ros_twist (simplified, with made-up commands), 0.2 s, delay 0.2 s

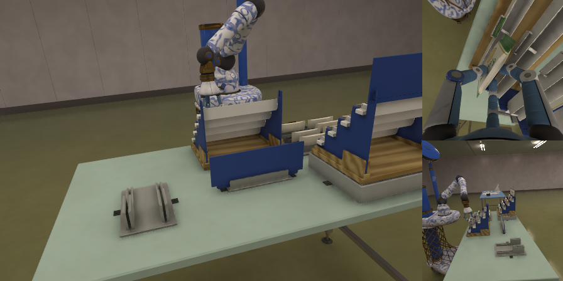R 403 -188 144, 10 0 -99, 99 -2 10, 25, tips 0 -19 147, 18 11 147, -19 12 148. Base. Camera 1552 -500 492, -90 24 -36, 28 96 -7

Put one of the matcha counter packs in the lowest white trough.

twist: {linear: {x: 0.001, y: -0.001, z: -0.002}, angular: {x: 0.00, y: 0.00, z: 0.00}}
gripper: {position: 0.011}
thumb: {thumb_x: 0.000, thumb_y: 0.000, thumb_z: 0.000}
index: {index_x: 0.000, index_y: 0.000, index_z: 0.000}
middle: {middle_x: 0.000, middle_y: 0.000, middle_z: 0.000}
cmd_vel: {linear: {x: 0.000, y: 0.000}, angular: {z: 0.00}}
